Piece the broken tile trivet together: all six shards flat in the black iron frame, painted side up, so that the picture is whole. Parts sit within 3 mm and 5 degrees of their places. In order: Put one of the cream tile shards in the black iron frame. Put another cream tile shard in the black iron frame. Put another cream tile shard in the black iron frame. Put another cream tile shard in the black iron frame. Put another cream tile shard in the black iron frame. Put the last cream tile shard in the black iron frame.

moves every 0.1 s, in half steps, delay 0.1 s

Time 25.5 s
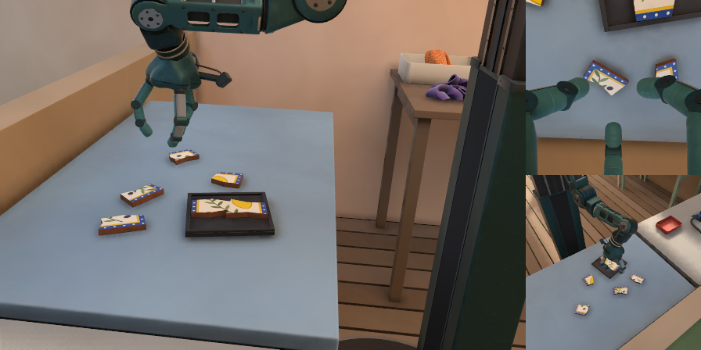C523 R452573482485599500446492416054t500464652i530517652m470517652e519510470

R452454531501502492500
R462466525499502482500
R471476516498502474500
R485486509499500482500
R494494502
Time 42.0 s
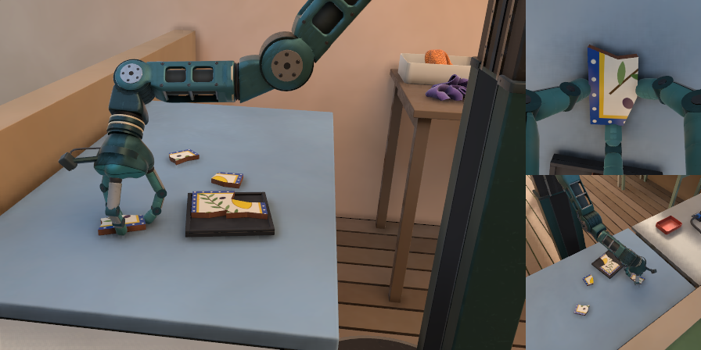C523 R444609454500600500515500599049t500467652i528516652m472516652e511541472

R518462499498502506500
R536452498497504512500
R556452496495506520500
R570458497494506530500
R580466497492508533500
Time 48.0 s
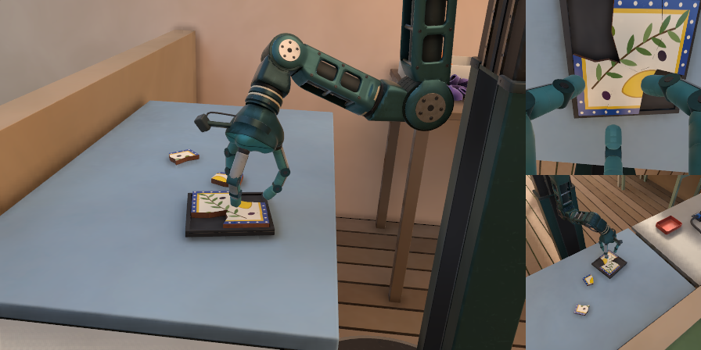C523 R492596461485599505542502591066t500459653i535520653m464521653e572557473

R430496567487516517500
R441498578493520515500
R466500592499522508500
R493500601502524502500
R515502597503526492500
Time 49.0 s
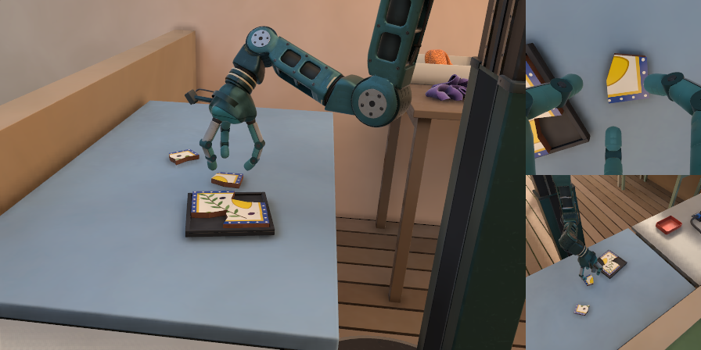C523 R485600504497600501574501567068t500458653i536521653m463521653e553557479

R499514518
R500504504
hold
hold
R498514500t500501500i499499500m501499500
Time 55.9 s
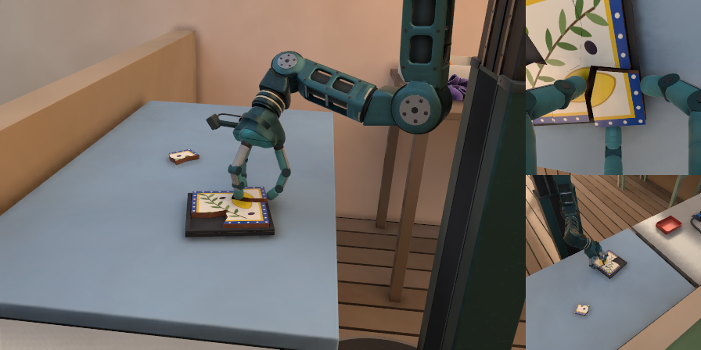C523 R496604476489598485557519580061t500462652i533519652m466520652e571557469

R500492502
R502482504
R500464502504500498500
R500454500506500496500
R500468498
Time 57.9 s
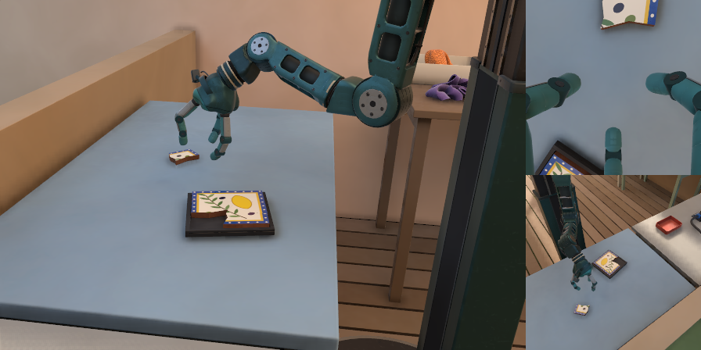C523 R467596521477597511597523508071t500456652i538522652m462522652e549556482

R447514578480542473500
R456518563486536477500
R467518548493528482500
R478516534497520490500
R489508519500510496500
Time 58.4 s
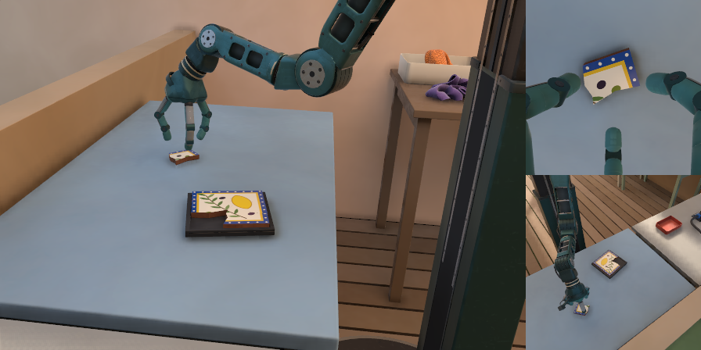C523 R456600539499600500596501473071t500456652i538522652m462522652e527546497

R496502506
hold
R500500498500500500500
hold
R500502500
R500516500t500504499i495497499m505497499
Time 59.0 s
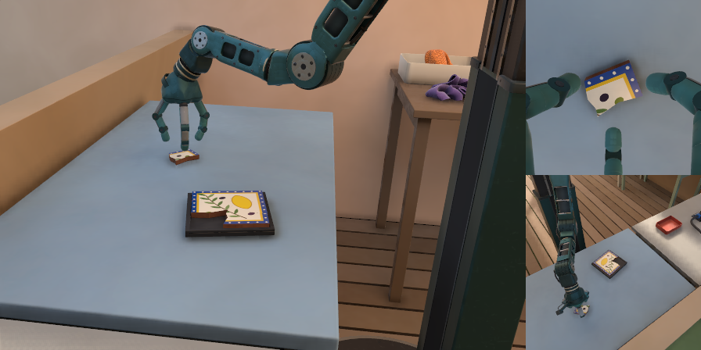C523 R455601540500600500596500470071t500456652i538522652m462522652e526546498

R500530498t500502500i499499500m501499500
R500534498t500503500i496498500m504498500
R500530500t500499500i501501500m499501500
R500522500t500499500
R500516500m498501500
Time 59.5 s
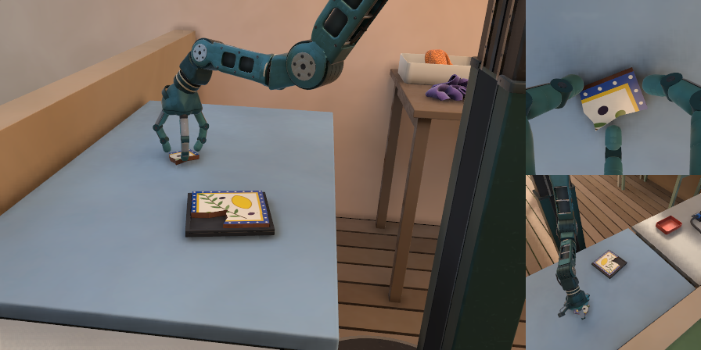C523 R455609540500600500596500470067t500458652i536521652m464521652e526546498

R500510500
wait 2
Rt500502500i498499500m502499500
Rt500504500i496498500m504498500
Rt500504500
Rt500504500i496498500m504498500
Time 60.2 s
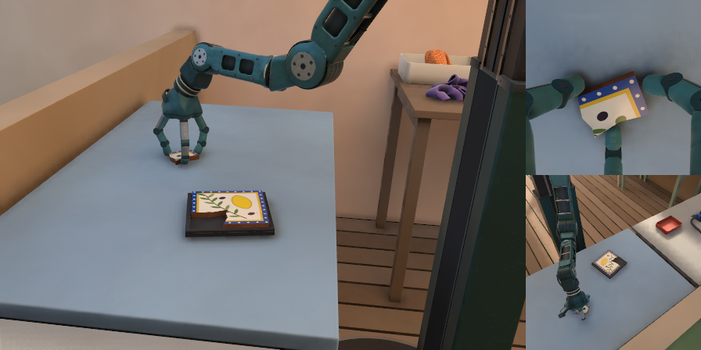C523 R455610540500600500596500471061t500461652i534520652m467519652e526546498

Rt500504500i496498500m504498500
Rt500504500i496498500m504498500
Rt500500501i499500500m501500500
Rt500503499i496497499m505497499
Rt500507498i491495498m509495498
Rt500509497i489494496m511493496
Ri491495497
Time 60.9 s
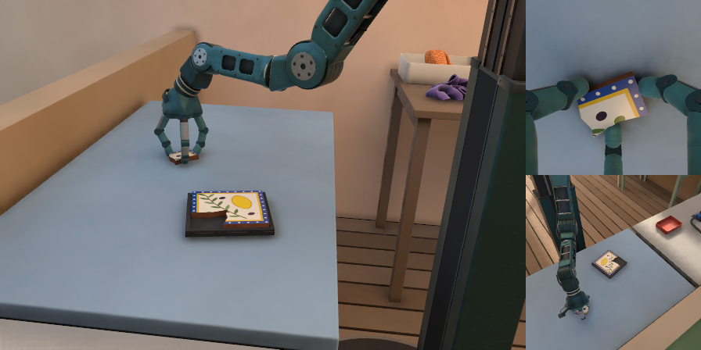C523 R455610540500600500596500470052t500465652i529517652m470517652e526546498

Rt500510498m511493497
Ri496497500
Rm510493497
Rm510493496
Rm510493496
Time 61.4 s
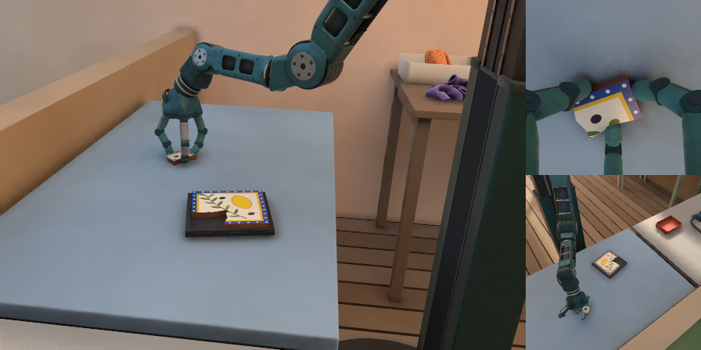C523 R455610540500600500596500471047t500466652i525515651m471517652e526546498

R500492500t500509497m510492496e500492500
R500476500m510492496e500478500
R500460500m509492496e500464500
R502450500m509492497e500458498
R502448500m509491497e500458500
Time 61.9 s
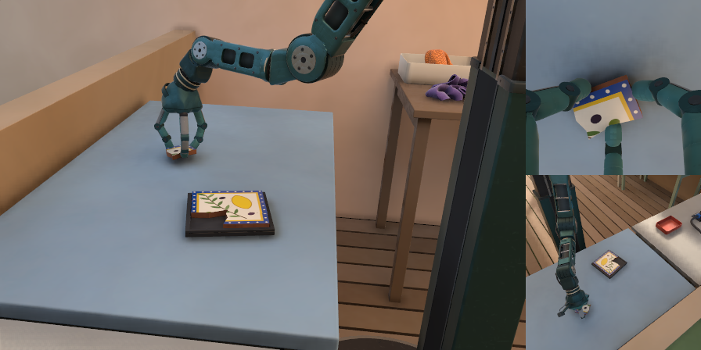C523 R455604540500600500596500470047t500466652i525515651m471517652e527539498

R500452500m509491497e500458500
R500456500m509491496e500458500
R500458500m509490496e500458500
R500460500m509490496e500458500
R500462500i497498498m509490496e498458500
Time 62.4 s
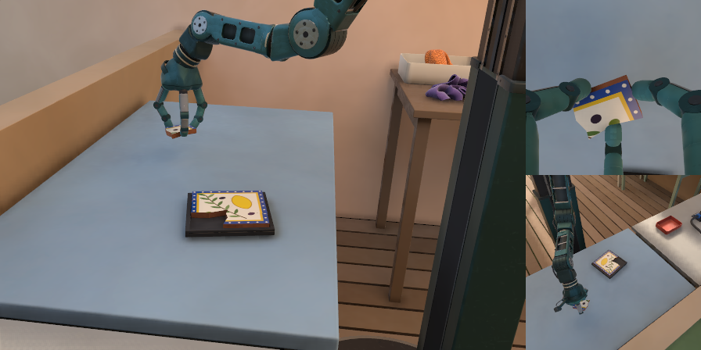C523 R456591540500600500596500470047t500466652i525515651m471517652e527528498

R500468500m509490496e498458500
R500482500i498498499m509490496e498468500
Rm509490496
Rm509490496
Rm508490496
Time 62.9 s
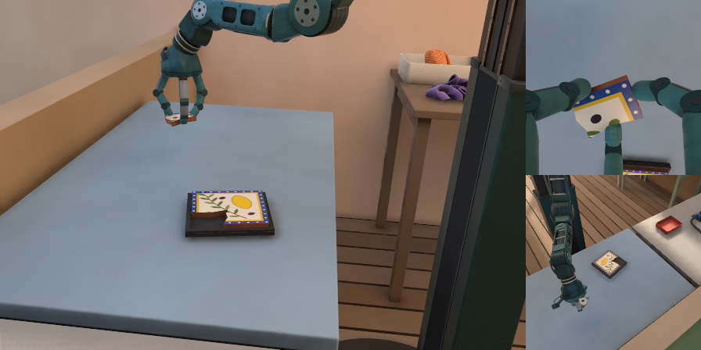C523 R456586540500600500596500471048t500466652i525515651m471517652e526521498

Ri498498499m508489496
Ri499498500m508489497
R503500484502488502500i499498500m508489497
R509504459504470506500i499498500m508489497
R516508435509450511500i499498499m509489496
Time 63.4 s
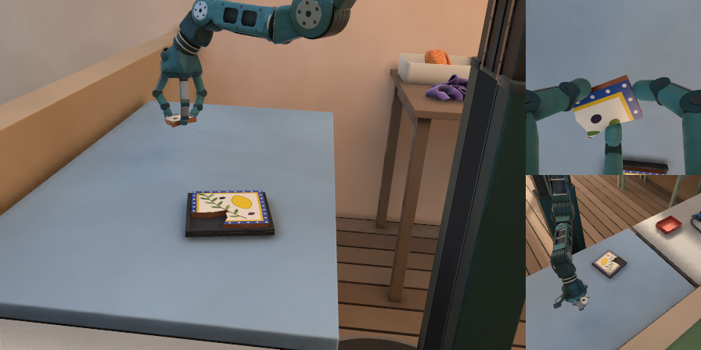C523 R456586536498600501598502481048t500466652i526515651m471517652e529524495

R520512416515436519500i499498499m509489496
R524514404520426523500i499498499m508489496
R525514400522422525500i499498500m508489496
R525514398519420521500i499498500m508489496
R523516396517418509500i499498500m508489497
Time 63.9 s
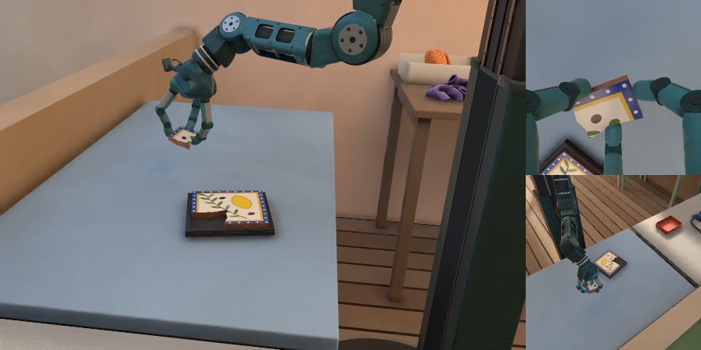C523 R462590511475596510586517548048t500466652i526515651m471517652e548532481

R521516396516418501500i499498499m508490496
R519516396516418497500i499498499m508490496
R521516396514418495500i499498499m508489496
R521516396514418495500i499498500m508489496
R523514396513418491500i499498500m508489496
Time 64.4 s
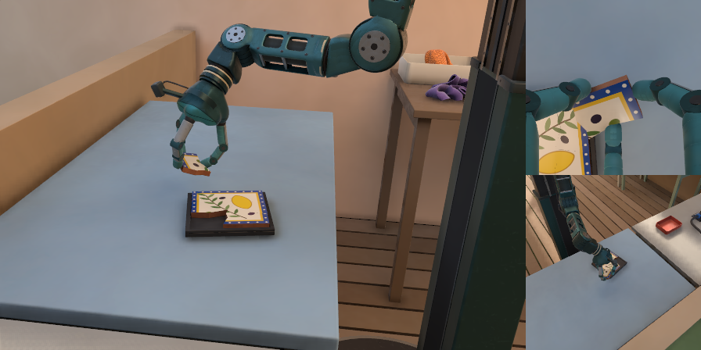C523 R467594483470595504528505596048t500466652i526515651m471517652e551532477

R521508394511418483500i499498500m508489497
R519504398510420473500i499498499m508490496
R516506405512422467500i499498499m508489496
R514510413510430469500i499498499m509489496
R513514425506440476500i499498500m508489496
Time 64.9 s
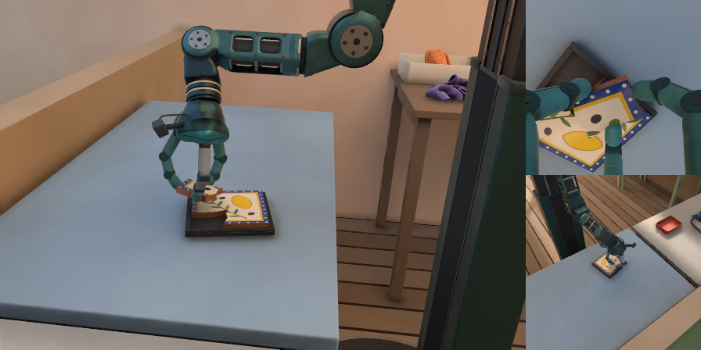C523 R472597456491600499457497590048t500466652i526515651m471517652e535529473

R512514439505450484500i499498500m508490496
R511512453503462490500i499498500m508490496
R508510471502476494500i499498500m508490497
R503504488i499498500m508490497
Ri499498499m508490496
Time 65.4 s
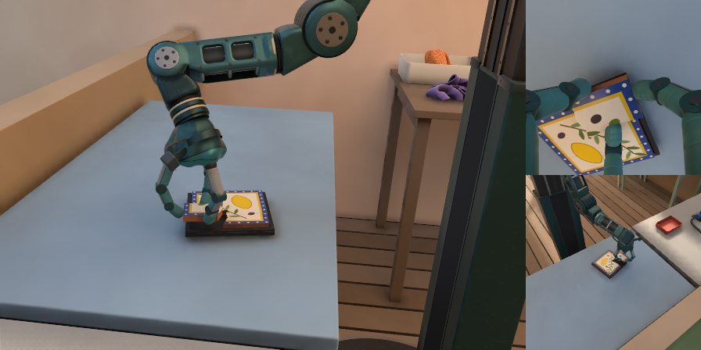C523 R475600445500600501432500573048t500467652i526515652m471517652e526525468

Ri499498499m509489496
Ri500498499m509489496
R496504502498500500500i500498500m508490497
R492514505498498498500i500498500m508490497
R492518507i499498500m508490497
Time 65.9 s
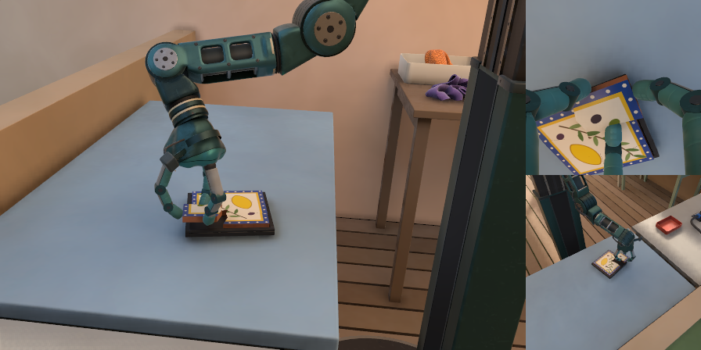C523 R474601446501600499432501573048t500467652i526515651m471517652e524524468

R496518504i499497499m509489496
R500518502i499497499m509489496
R500516500i500498499m509489496
R500510498i500498500m509489496
Ri500498500m509489496
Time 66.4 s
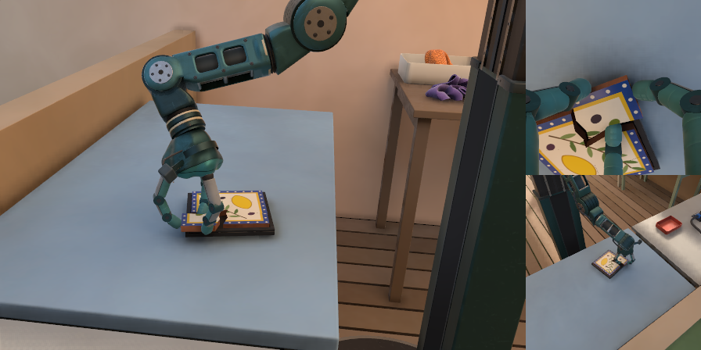C523 R474606446501600499432501573048t500467652i526515651m471517652e521523468

R500500500i500498500m509489496
Ri499497499m508489496
Rt499508498i500497500m509491497
Rt500504499i500499500m504495499
Rt500499500m500500501
Ri501501500m499500500
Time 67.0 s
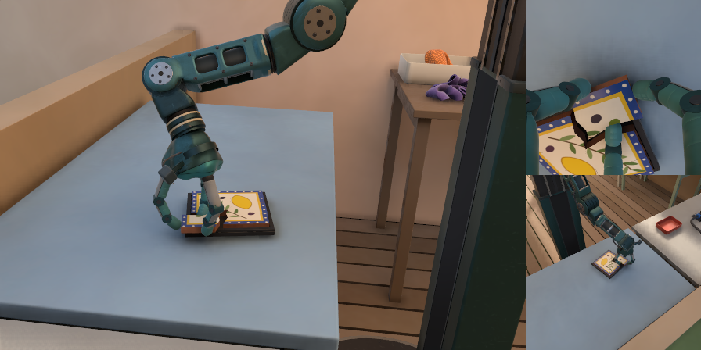C523 R474606446501600499432501573049t500466652i526515651m470517653e521523468

Rt500499500i502501500m499501500
Rt500498500i503502500m498501499
hold
hold
Ri503502500
R500498498508500497500i503502501
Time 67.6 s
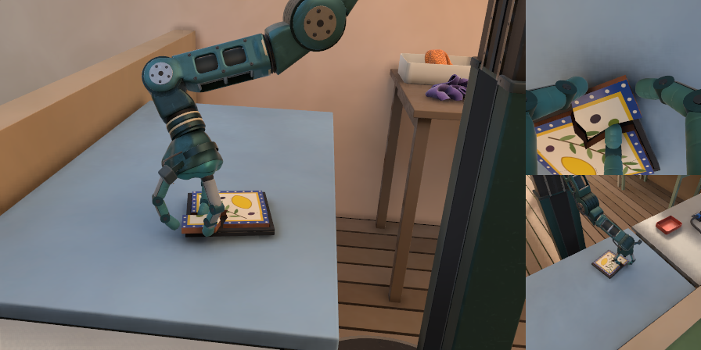C523 R474606446501600499432501573056t500463652i530517652m468518652e521523468

R500496496522500497500
R500494496528506494500m499500501
R500496498524514492500
R500498500518520495500
R504500504512522495500
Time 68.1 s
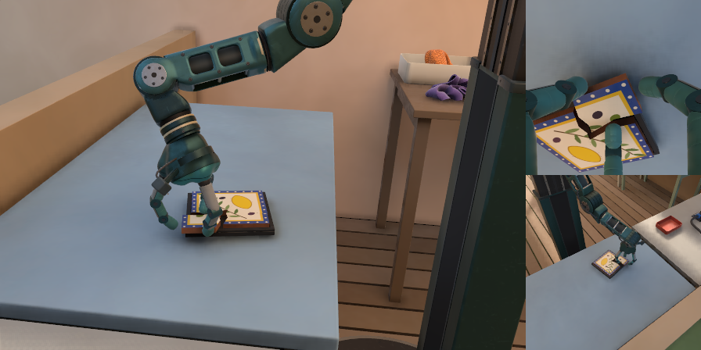C523 R474605446507598517436491577058t500463652i532518652m467519653e518520463

R504498506504522498500
R502498506500522500500
R502500506500516500500
R504500502
R511500513
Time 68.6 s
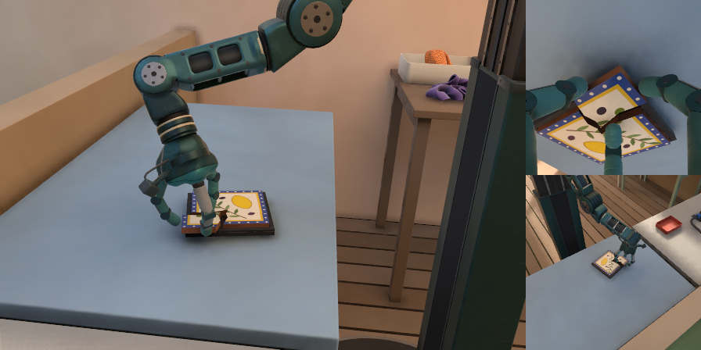C523 R475604447512597519451489586058t500463652i532518652m467519653e519521464

R522500535
R521500537i501500500
R511500519
R502496504
R498488498
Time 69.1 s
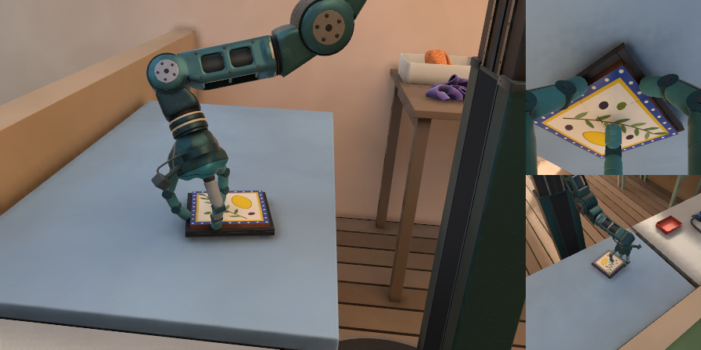C523 R479604453511598519451489586059t500463652i533519653m467519653e525524467

R498472496498500502500
R500456498494500504500
R502460502492500503500
hold
R500498502500500500500
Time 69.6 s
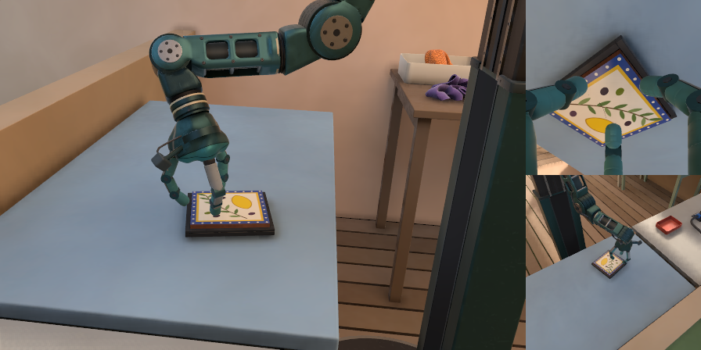C523 R479596453509598515451492587059t500463652i533519653m467519653e528526468

hold
R498500498t500499500
R500488504498504504500t500494500i505503500m495503500
R505472514497510508500t500488500i510506500m490506500
R510460525497516514500t500487500i512507500m488507500
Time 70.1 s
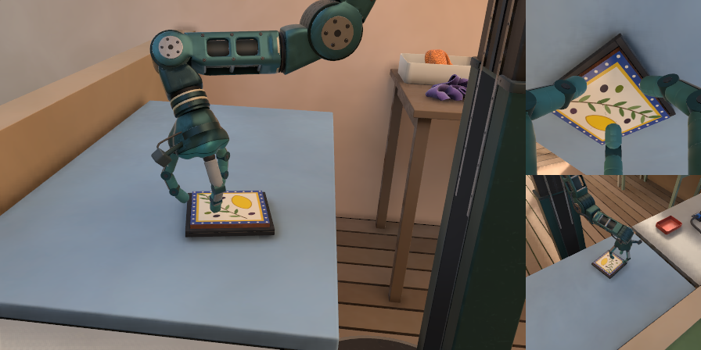C523 R478594453507599514453491588065t500459652i535520653m465520653e532527470

R512452535497520518500
R517456551495522520500
R523468571495524522500
R526478582496526524500
R526484586496526524500
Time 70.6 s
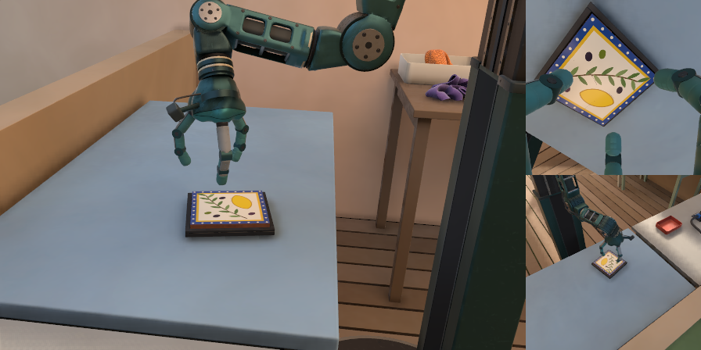C523 R482584467491599510473488596088t500448652i545526653m455526653e550532474

R526486586495524522500
R524488583495524520500
R521488573497522520500
R518490563499518518500
R515492551499516514500
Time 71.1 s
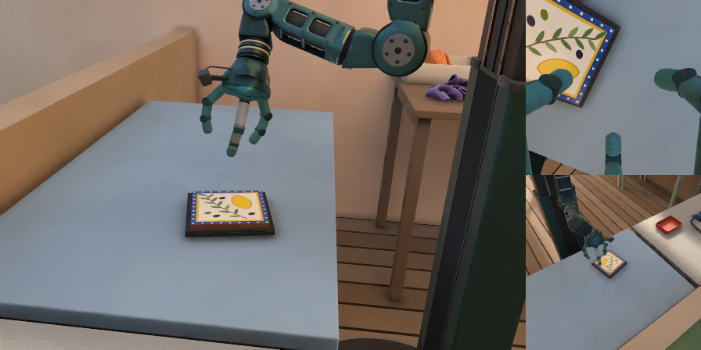C523 R488580488473596509497490599088t500448652i545526653m455526653e563533473

R513494541499512510500
R508496528500508506500
hold
R500500502
R500500500500500500500
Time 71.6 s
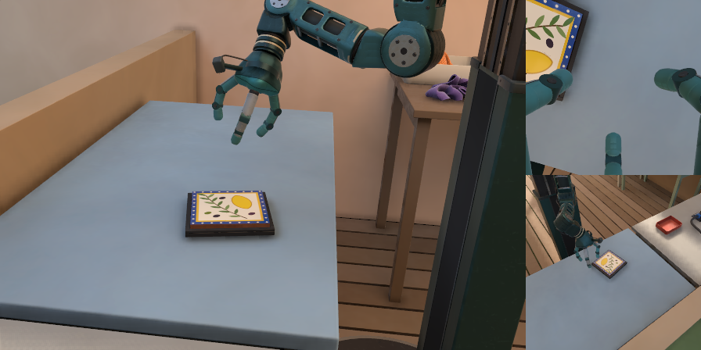C523 R491579496467594511506491599088t500448652i545526653m455526653e565533471

hold
hold
hold
hold
hold
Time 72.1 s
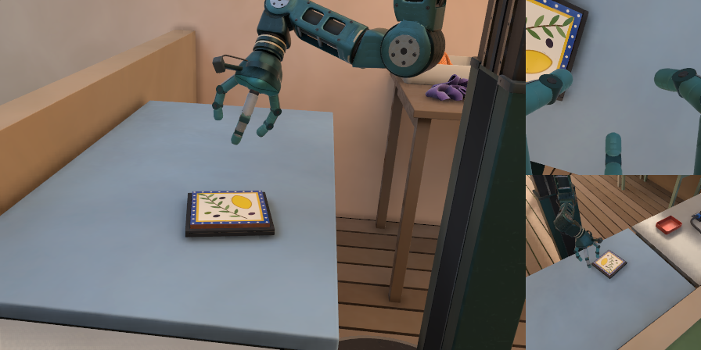C523 R491579496467594511506491599088t500448652i545526653m455526653e565533471

hold
hold
hold
hold
hold
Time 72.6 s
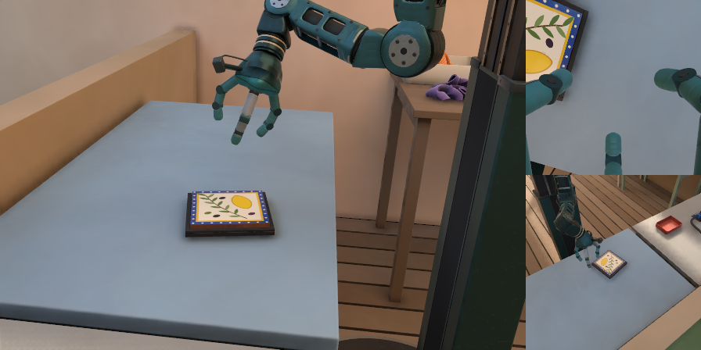C523 R491579496467594511506491599088t500448652i545526653m455526653e565533471

done
